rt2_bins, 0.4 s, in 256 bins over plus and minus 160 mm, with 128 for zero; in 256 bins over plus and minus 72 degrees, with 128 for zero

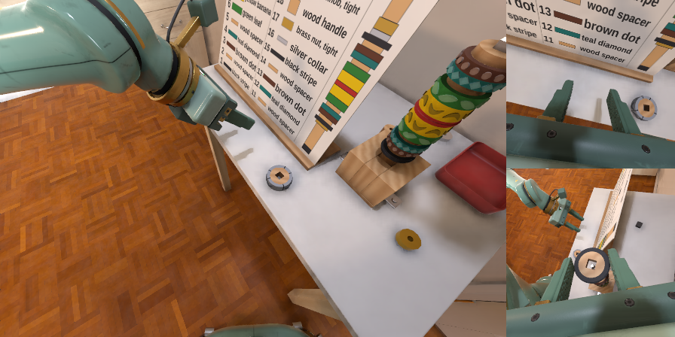R 478 -240 1070, 40 59 -71, 83 -56 0, 49. L 580 12 783, 35 -55 -76, -84 -54 0, 48. Base. Camera 306 -3 1029, 53 -2 -85, -5 -100 0

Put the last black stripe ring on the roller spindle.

0 128 130 109 128 128 128 166 128 128 128 128 128 128 143 128 128 128
